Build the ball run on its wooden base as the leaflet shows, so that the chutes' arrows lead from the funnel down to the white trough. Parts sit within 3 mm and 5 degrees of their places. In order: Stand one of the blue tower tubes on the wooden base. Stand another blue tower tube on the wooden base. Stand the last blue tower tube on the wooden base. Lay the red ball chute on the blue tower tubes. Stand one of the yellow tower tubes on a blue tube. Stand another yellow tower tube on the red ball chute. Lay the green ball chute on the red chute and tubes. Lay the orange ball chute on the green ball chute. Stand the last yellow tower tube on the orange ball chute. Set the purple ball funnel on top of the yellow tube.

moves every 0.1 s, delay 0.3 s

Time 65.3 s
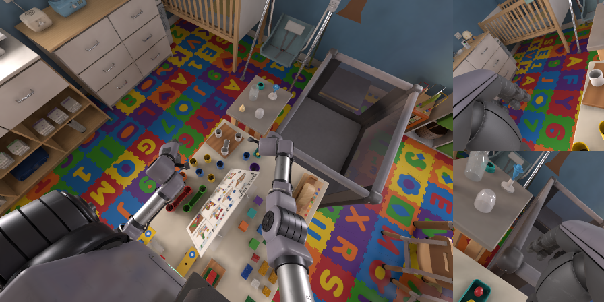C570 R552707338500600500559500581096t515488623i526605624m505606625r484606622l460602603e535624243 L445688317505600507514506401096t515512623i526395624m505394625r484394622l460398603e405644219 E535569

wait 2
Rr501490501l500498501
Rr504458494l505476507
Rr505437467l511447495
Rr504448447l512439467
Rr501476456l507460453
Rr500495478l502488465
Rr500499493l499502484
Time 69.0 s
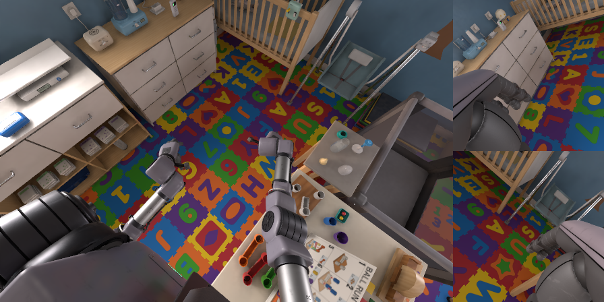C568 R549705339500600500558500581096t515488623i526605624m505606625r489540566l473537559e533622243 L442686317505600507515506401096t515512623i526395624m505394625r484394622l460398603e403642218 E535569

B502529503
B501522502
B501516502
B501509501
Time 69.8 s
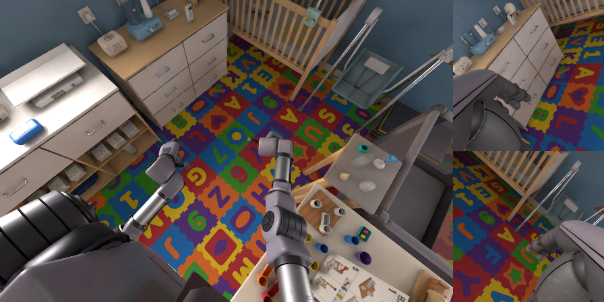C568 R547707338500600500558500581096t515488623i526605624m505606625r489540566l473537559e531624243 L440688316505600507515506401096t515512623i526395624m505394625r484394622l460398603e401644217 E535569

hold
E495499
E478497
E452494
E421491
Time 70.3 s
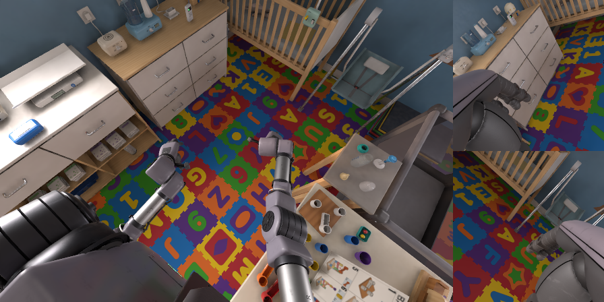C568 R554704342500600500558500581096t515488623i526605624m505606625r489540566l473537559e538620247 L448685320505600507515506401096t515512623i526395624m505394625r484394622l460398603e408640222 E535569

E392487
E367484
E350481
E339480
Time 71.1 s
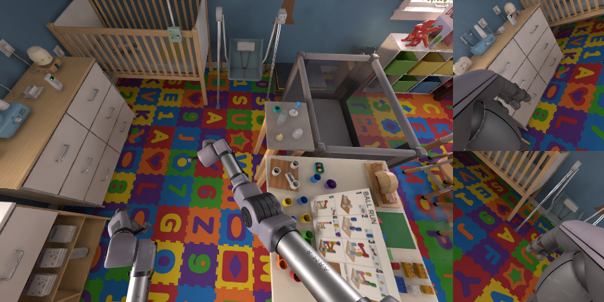C564 R476705347500600500493500600096t515488623i526605624m505606625r489540566l473537559e524621263 L408686262500600508574506433096t515512623i526395624m505394625r484394622l460398603e439642161 E491563

E412489
E446493
hold
hold
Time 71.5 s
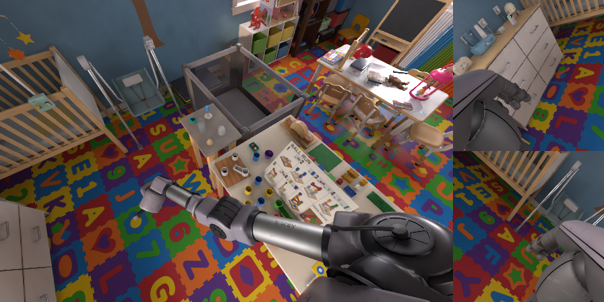C559 R412711308500600500435500576096t515488623i526605624m505606625r489540566l473537559e501627270 L409692199495600506599506492096t515512623i526395624m505394625r484394622l460398603e495648138 E455559

hold
hold
hold
hold
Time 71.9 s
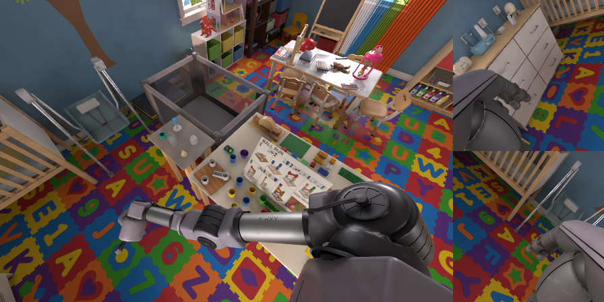C558 R395712283500600500418500557096t515488623i526605624m505606625r489540566l473537559e491629269 L418693177493600505598506516096t515512623i526395624m505394625r484394622l460398603e517649138 E445558

hold
R500500501
R501501504501501501500
R502502510502503502500
R503505515503505503500
R504505521504506504500
R505505526505506505500
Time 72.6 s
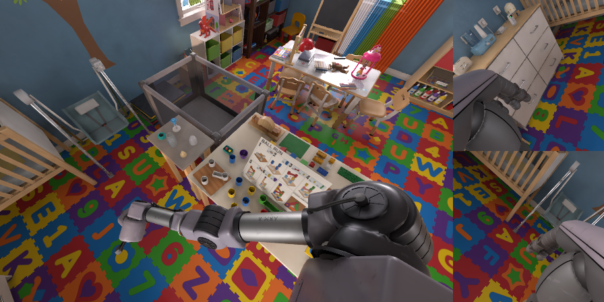C558 R395712284499600501418499558096t515488623i526605624m505606625r489540566l473537559e491629269 L418693177493600505598506517096t515512623i526395624m505394625r484394622l460398603e518649139 E444558

R507507531506507507500
R508506536507508509500
R510505539508508510500
R512505540508507510500
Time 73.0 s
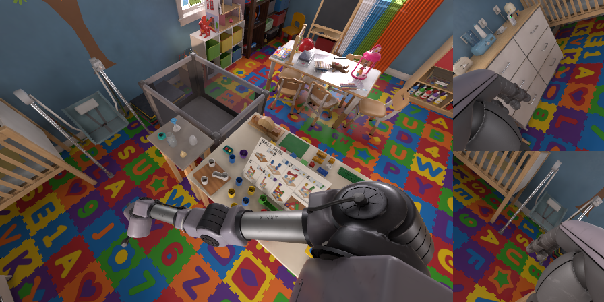C558 R397715294493599507424490564096t515488623i526605624m505606625r489540566l473537559e492631270 L418693177493600505598506517096t515512623i526395624m505394625r484394622l460398603e518649139 E444558

R513503542508506511500
R515502544508505513500
R517501543507504514500
R519500541506502513500
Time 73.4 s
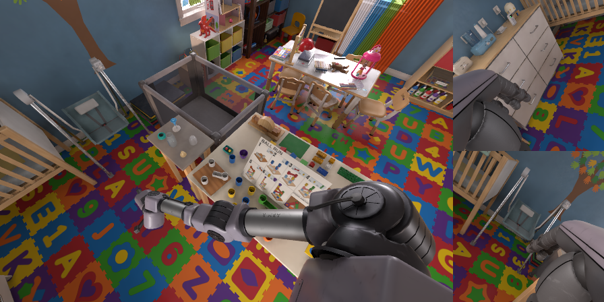C558 R400717311479596520435472570096t515488623i526605624m505606625r489540566l473537559e497634273 L418693177493600505598506517096t515512623i526395624m505394625r484394622l460398603e518649139 E444558

R521500539505499512500
R524500538504497512500
R526501535502495510500
R528502531500494508500
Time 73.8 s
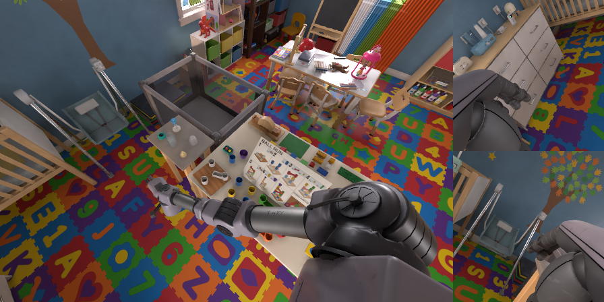C558 R407717330463588530445453569096t515488623i526605624m505606625r489540566l473537559e503639277 L418693177493600505598506517096t515512623i526395624m505394625r484394622l460398603e518649138 E444558

R531503529498493505500e523511508
R534506527496493502500e522510508
R536507525495494499500e523510508
R540508525494495496500
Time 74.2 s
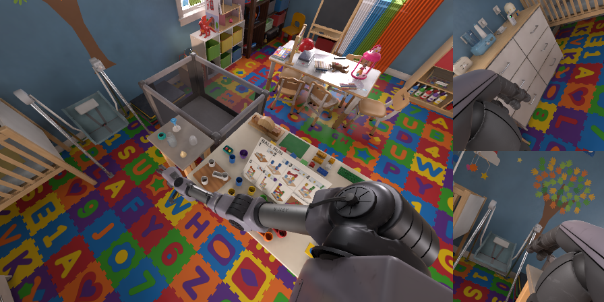C558 R417717343450582528446445564096t515488623i526605624m505606625r489540566l473537559e513644281 L418693177493600505598506517096t515512623i526395624m505394625r484394622l460398603e518649138 E444558

R544509524492497493500
R547509525492500490500
R547508525493504489500
R548507526493507488500
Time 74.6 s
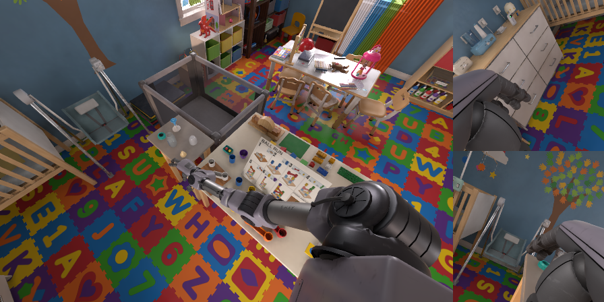C558 R435721355450585515439452563096t515488623i526605624m505606625r489540566l473537559e523648285 L418693177493600505598506517096t515512623i526395624m505394625r484394622l460398603e518649138 E444558

R551505527494509487500
R551502528496511487500
R550499526498513488500
R549496526500515489500
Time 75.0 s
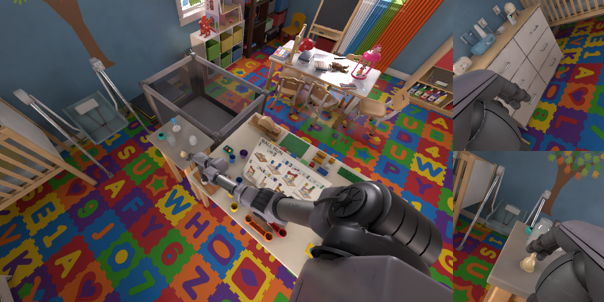C558 R454724364463593508436468570096t515488623i526605624m505606625r489540566l473537559e533651288 L418693177493600505598506517096t515512623i526395624m505394625r484394622l460398603e518649138 E444558

R546493524502516490500
R542491522503516491500
R540489521505516493500
R535487520507515494500
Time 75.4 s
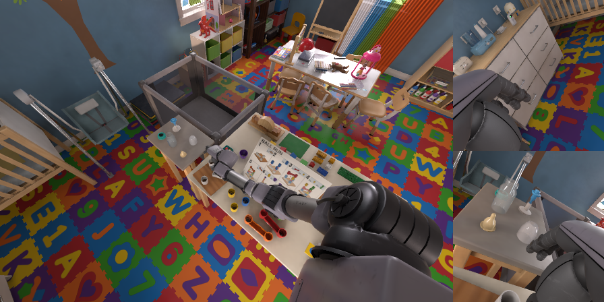C558 R479724377484598510448483583096t515488623i526605624m505606625r489540566l473537559e544652291 L419693177493600505598506517096t515512623i526395624m505394625r484394622l460398603e518649138 E444558

R532486518507513495500
R527485516507512497500
R523485513508510498500
R518487511507508498500
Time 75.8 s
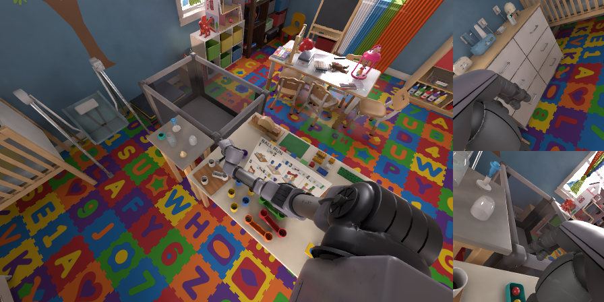C558 R496718386498598520466481592096t515488623i526605624m505606625r489540566l473537559e552652293 L418693177493600505598506517096t515512623i526395624m505394625r484394622l460398603e518649138 E444558

R515489509506507499500
R510490507505506500500
R508493504504504500500
R504497502
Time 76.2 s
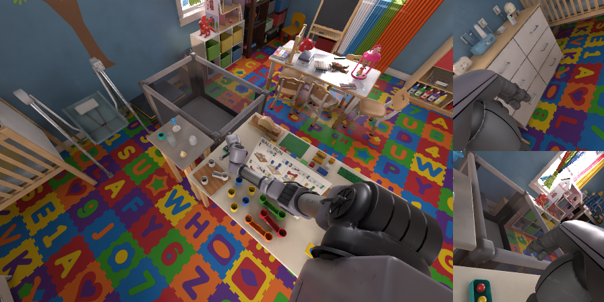C558 R506712392505595530479472594096t515488623i526605624m505606625r489540566l473537559e558652294 L418693177493600505598506517096t515512623i526395624m505394625r484394622l460398603e518649139 E444558

R502499501
hold
hold
hold
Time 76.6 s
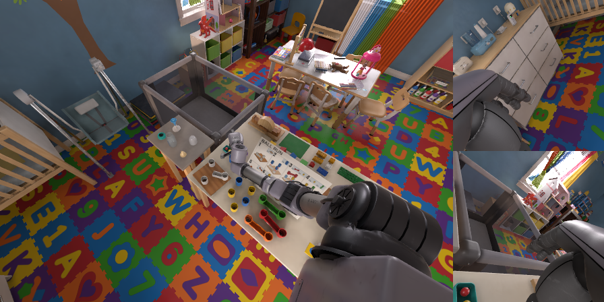C558 R509710394506594534483468593096t515488623i526605624m505606625r489540566l473537559e560651294 L418693177493600505598506517096t515512623i526395624m505394625r484394622l460398603e518649139 E444558

R500502500 L500502500
R500507500e499507500 L500507500e500507500
R500514500e499515500 L500514500e500515500
R500521500e499521500 L500521500e500521500
R500525500e498521500 L500524500e500521500
R500525500e498521500 L500524500e500521500
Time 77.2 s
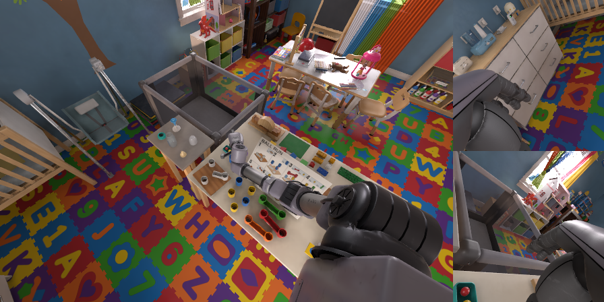C558 R509711394506594534483468593096t515488623i526605624m505606625r489540566l473537559e560652294 L418694177493600505598506517096t515512623i526395624m505394625r484394622l460398603e518650139 E444558

R500524500e498521500 L500524500e500521500
R500521500e499520500 L500521500e500520500
R500520500e500520500 L500520500e500520500
R499519500e500521500 L500519500e500520500
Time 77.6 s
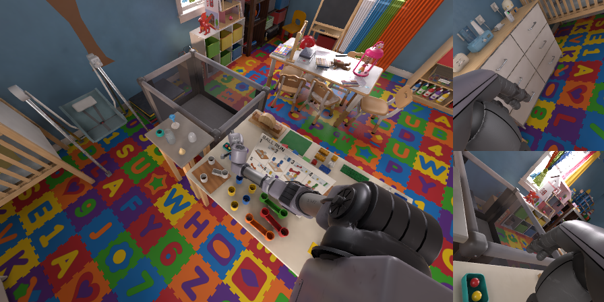C557 R509709397506594534482468593096t515488623i526605624m505606625r489540566l473537559e560649297 L421692179493600505598506518096t515512623i526395624m505394625r484394622l460398603e520646142 E444558

R500519500e500521500 L500519500e500520500
R500519500e500521500 L500520500e500520500
R500521500e500521500 L500521500e500521500
R500518500e501521500 L500518500e500521499
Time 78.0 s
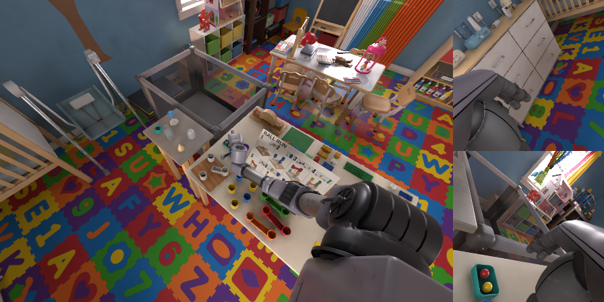C558 R512711396506594534483468593096t515488623i526605624m505606625r489540566l473537559e563651297 L423694179493600505598506518096t515512623i526395624m505394625r484394622l460398603e522648141 E444558

R500512500e503519499 L500511500e500518499
hold
hold
hold
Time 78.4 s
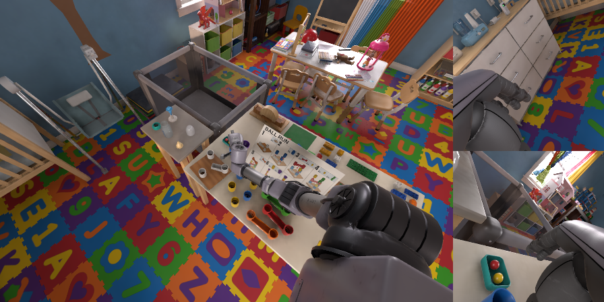C557 R508708398506594534482468593096t515488623i526605624m505606625r489540566l473537559e560649299 L421691179493600505598506519096t515512623i526395624m505394625r484394622l460398603e521647143 E444558

hold
L500501500
R500501500t500502501i500498501m500498500
R500505500t500505501i500495501m500495500
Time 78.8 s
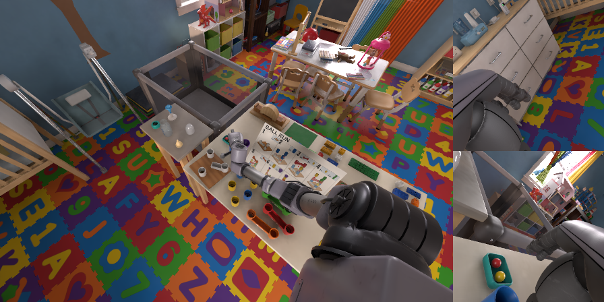C557 R511707397506594534484468593096t515488623i526605624m505606625r489540566l473537559e562648297 L419690180493600505598506516096t515512623i526395624m505394625r484394622l460398603e518646141 E444558

R501508500501500499500t500504501
R501509501t500504501i499495500m500495500
R500509501t500506500i500495500m500495500
R500509501i500495500m500495500
R500509500t500505500i500495500m500495500
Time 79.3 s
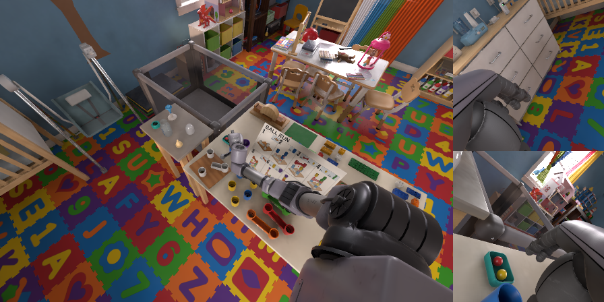C557 R511708397507594534484467593095t515492624i525601626m505602625r489540566l473537559e561648297 L419690180493600505598506516096t515512623i526395624m505394625r484394622l460398603e518646142 E444558

R500510500t500505500i500495500m500495500
R500510500t500506500i500495500m500495500
R500509499i500495500m500495500
R500509499t500505500i500495500m500495500
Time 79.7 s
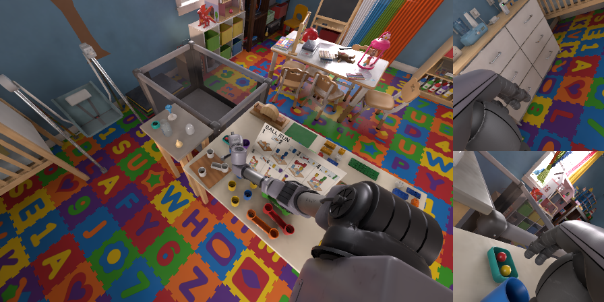C557 R511712397507594534483467593083t515498624i525595626m505597625r489540566l473537559e559648297 L419690180493600505598506516096t515512623i526395624m505394625r484394622l460398603e518646142 E444558

R500509500t500505500i500495500m500495500
R499509501t500505500i500495500m500495500
R500509501t500505500i500495500m500495500
R500508500t500505500i500495500m500495500
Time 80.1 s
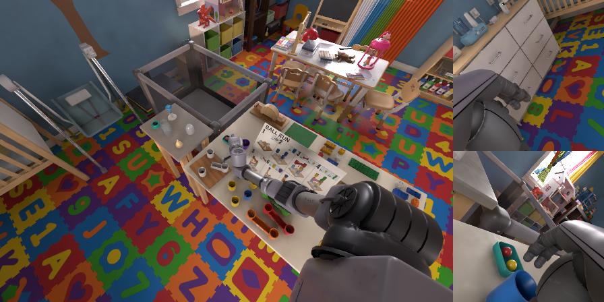C557 R512716397507594534483467593070t515504624i524588625m505590625r489540566l473537559e557648298 L419690180493600505598506516096t515512623i526395624m505394625r484394622l460398603e518646142 E444558

Rt500505500i500495500m500495500
R500501500t499504500i500495500m500495500
Rt499504500i500495500m500495500
Rt500504500i500495500m500495500
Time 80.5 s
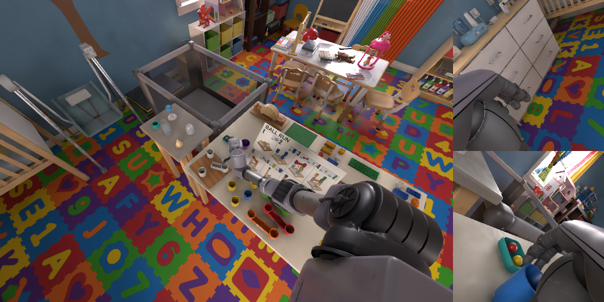C557 R511720397507594534483467593058t515510624i524582625m505584625r489540566l473537559e554647299 L419690180493600505598506516096t515512623i526395624m505394625r484394622l460398603e518646142 E444558

Rt500504500i500495500m500495500
Rt500504500i500495500m500495500
Rt500504500i500495500m500495500
Rt500504500i500495500m500495500
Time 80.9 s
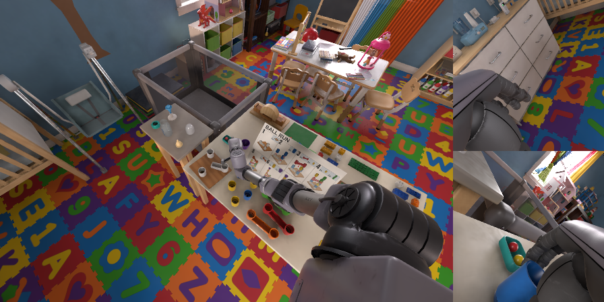C557 R511720397507594534483467593047t515515624i523576625m505578625r489540566l473537559e554647299 L419690180493600505598506516096t515512623i526395624m505394625r484394622l460398603e518646142 E444558

Rt500499500i500500499m500495500
Ri500501500m500495500
R500496499t501506499i500496499m500499499
R499484497t501512498i499493499m500498498r500500497l500500498
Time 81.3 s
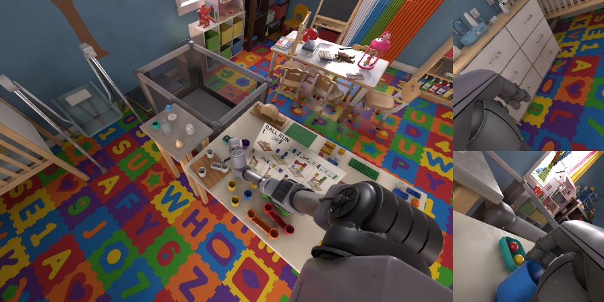C557 R511720397507594534483467593040t515517625i523572626m505572625r489540566l473537559e554647299 L419690180493600505598506516096t515512623i526395624m505394625r484394622l460398603e518646142 E444558

R496473490500499500500t501510499i500495499m500500499
R491470475500496500500m500498500r500500497l500500497
R487473461500494500500t501508499i500494499r500500497
R484476454500493500500t501509499m500496499r500500497l500500498
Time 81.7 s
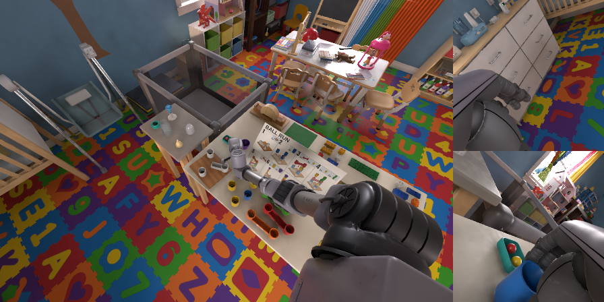C557 R511717397507594534484467593037t515519624i523571625m505569625r489540566l473537559e556648298 L419690180493600505598506516096t515512623i526395624m505394625r484394622l460398603e518646141 E444558

R483478455500493500500t501510499i499492499r500500497l500500498
R484478457500493500500t501512498m500496499r500500497l500500498
R486483461501493500500t501514497i499492498m500496498l500500498
R490498471501495500500r500501497l500501498
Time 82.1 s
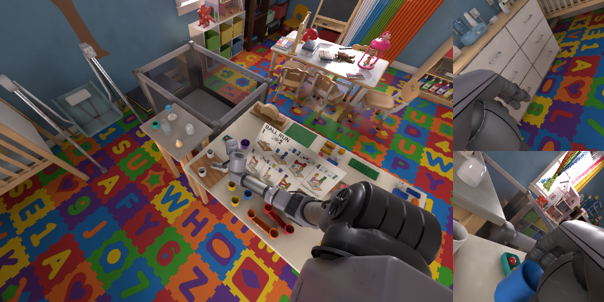C557 R507706385505594535478467592036t515520624i523571625m505569625r489540562l473537556e566652286 L419690180493600505598506516096t515512623i526395624m505394625r484394622l460398603e518646142 E444558

R493508482500497500500t501515497i499490498m500494498l500501498
R496507492m500494499
Rt502515497r500501499l500501499
hold
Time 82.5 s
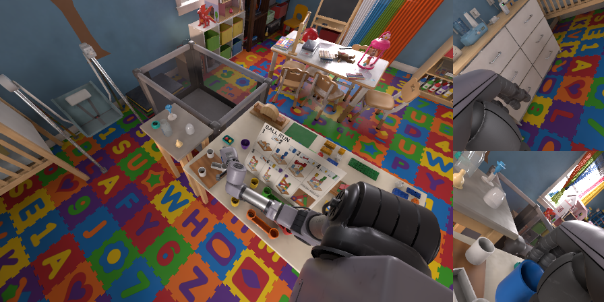C557 R500699366501593536468466588035t514520624i523571625m505569624r489540558l473538554e568654274 L419690180493600505598506516096t515512623i526395624m505394625r484394622l460398603e518646142 E444558

hold
R501497502495500502500r500501499l500501499
R502495504490500503500
R502498505488500504500
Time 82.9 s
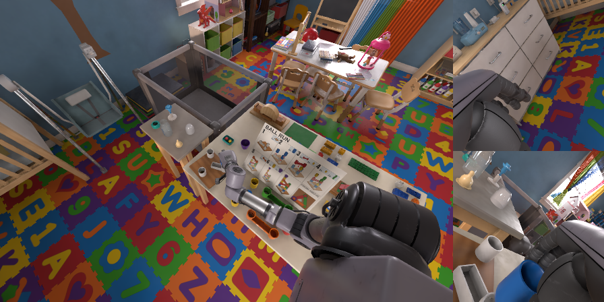C557 R499701364501593536467467588034t514520624i523570625m505568625r488541556l473539552e567654272 L419690180493600505598506516096t515512623i526395624m505394625r484394622l460398603e518646142 E444558

R501502504489500503500
R501502501493500502500
hold
hold
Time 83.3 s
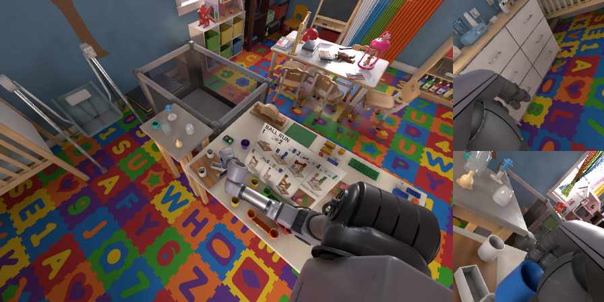C557 R499700365498596527468474591034t514520624i523570626m505568625r488543555l472540551e569654275 L419690180493600505598506516096t515512623i526395624m505394625r484394622l460398603e518646141 E444558

hold
R500507500
R500513500
R500514500
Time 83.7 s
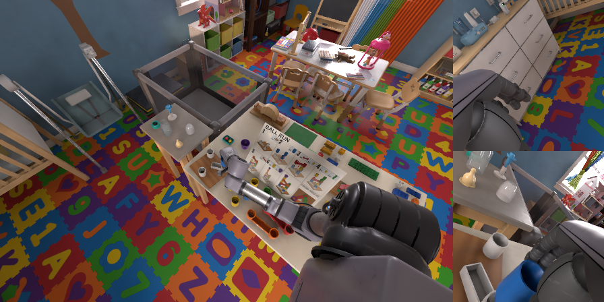C557 R499701365495598519468481593034t514520624i523570626m505568625r488543555l472540551e569653278 L419690180493600505598506516096t515512623i526395624m505394625r484394622l460398603e518646141 E444558

R500513500
R500512500
R500509500
R500505501
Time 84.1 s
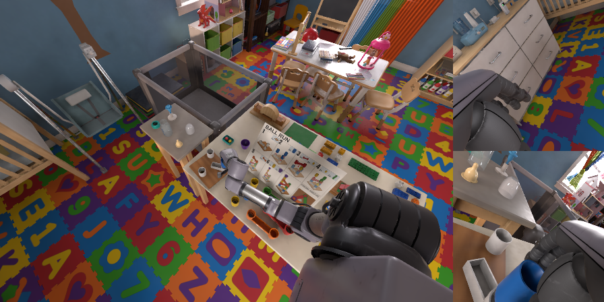C557 R499704365495598519469481593034t514520624i523570626m505568625r488543555l472540551e568653277 L419690180493600505598506516096t515512623i526395624m505394625r484394622l460398603e518646142 E444558

hold
hold
R500501500t502512498i499493499m500496499
Rt501504500i500498500m500499500
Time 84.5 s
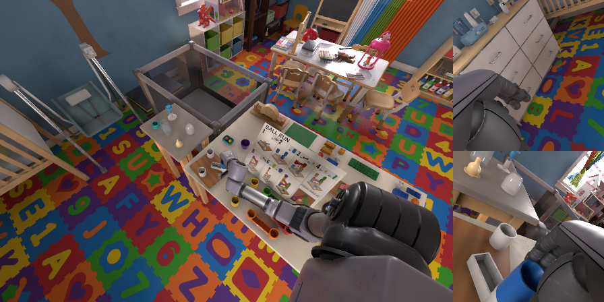C557 R499709365495598519468481593035t514519624i523570626m505568625r488543555l472540551e567653277 L419690180493600505598506516096t515512623i526395624m505394625r484394622l460398603e518646142 E444558

R500500500t500499500i500501500m500501500
hold
R500499500t500499500i500501500m500501500
R500497500i500501500m500501500
R500490500t500497500i500503500m500503500
R502483500t500494500i501508500m500509500r500499503l500499502
R508478497501501499500t501492500i501510500m500512500r500499505l500499504
R517477492503503498500t501490500i501511500m500513500r500499505l500499504
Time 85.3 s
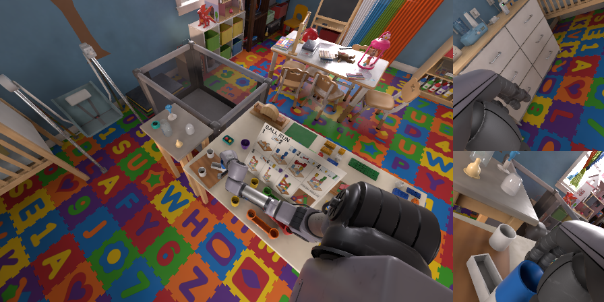C557 R499708365495598519469481593039t514517624i523572626m505570625r488543555l472540551e567653277 L419690180493600505598506516096t515512623i526395624m505394625r484394622l460398603e518646142 E444558

R529487486506506497500t500494500m500509500r500499506l500499505
R538498483508508496500t500498500r500499505l500499504
R538507483508508496500r500499505l500499504
R532513486508506497500
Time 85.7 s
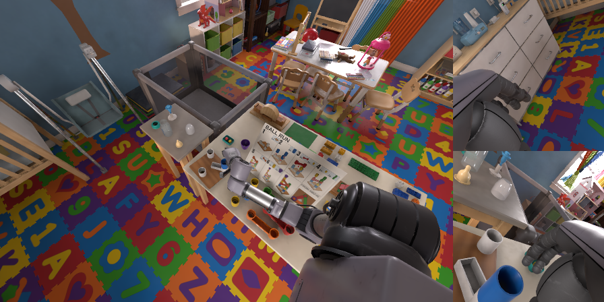C557 R503699364497598521470479593057t515509624i524582626m505581625r488542560l473539554e572653276 L419690180493600505598506516096t515512623i526395624m505394625r484394622l460398603e518646141 E444558

R520519491505504498500
R509521495502502499500
R503513499
R501505500
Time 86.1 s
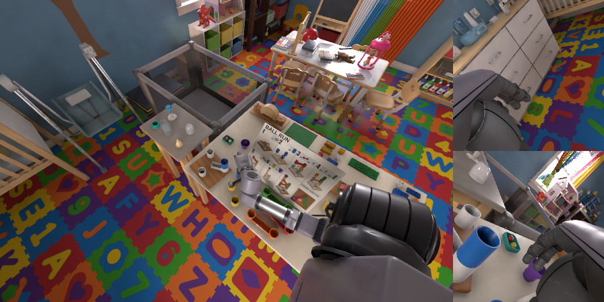C557 R520702357505594533479469593064t515507624i524586626m505586625r489540566l473538559e583651267 L419690180493600505598506516096t515512623i526395624m505394625r484394622l460398603e518646141 E444558

hold
hold
R499511500t500502500m500498500
R499522500t500505500i500496500m500495501
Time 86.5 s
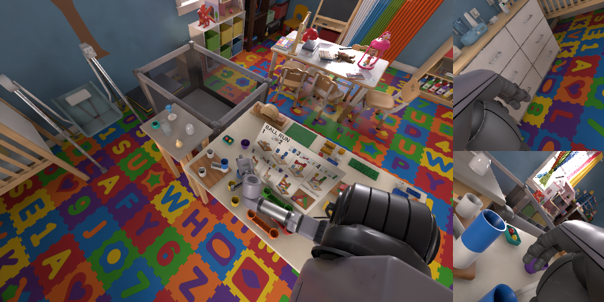C557 R521706356506594534480468593064t515507624i524586626m505586625r489540566l473538559e584651266 L419690180493600505598506516096t515512623i526395624m505394625r484394622l460398603e518646142 E444558

R498525499m500495500
R499522499t500505500m500495500
R500519500t500504500i500496500m500495500
R500515500t500504500i500496500m500495500
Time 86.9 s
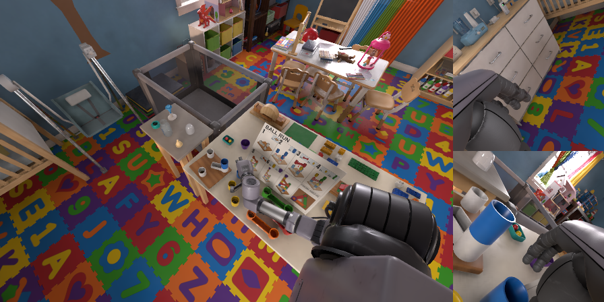C557 R521711356506594534480468593061t515509624i524585626m505584625r489540566l473538559e582651266 L419690180493600505598506516096t515512623i526395624m505394625r484394622l460398603e518646142 E444558

R500508500t500504500i500495500m500495500
Rt500504500i499495500m500495500
Rt500504500i499494500m500495500
R500500500t500504500i499494500m500495500
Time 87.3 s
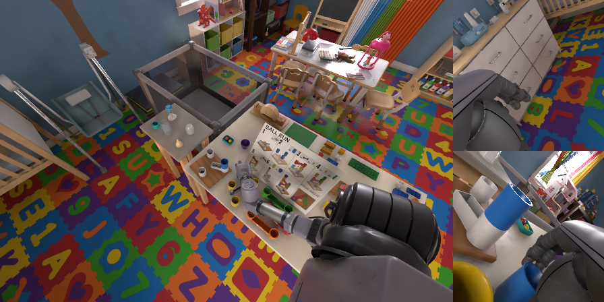C557 R520720356506594534480468593048t515515624i523579626m505577625r489540566l473538559e579652267 L419690180493600505598506516096t515512623i526395624m505394625r484394622l460398603e518646142 E444558

Rt500504500i499494500m500495500
Rt500501500i500498500m500499500
Rt500506499i500497499m500498499r500500499l500500499
Rt501512498i500494498m500496498r500500497l500500498
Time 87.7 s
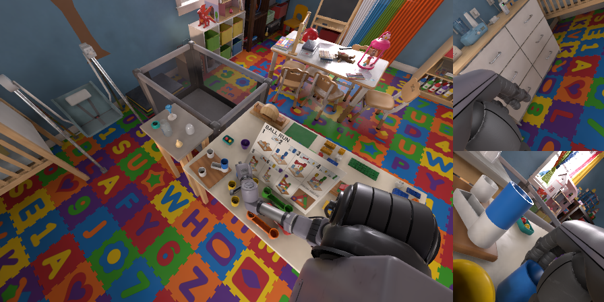C557 R521720356506594534480468593039t515518625i523573626m505572626r489540566l473538559e579652267 L419690180493600505598506516096t515512623i526395624m505394625r484394622l460398603e518646142 E444558

R500498500t501516497i499492498m500493498l500500497
R500485500r500500497
R500470501t501515497i499492499m500493498r500500497l500500498
R499457502l500500498
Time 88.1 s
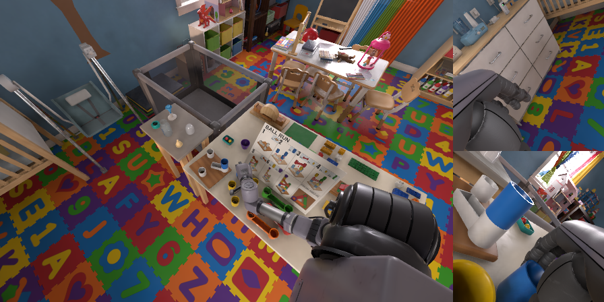C557 R521720356506594534480468593037t515519624i523571625m505571625r489540564l473538558e579652267 L419690180493600505598506516096t515512623i526395624m505394625r484394622l460398603e518646142 E444558

R496449503r500500497l500500498
R489449508500499500500
R480452515500497500500r500501497l500501498
R470460522500496500500
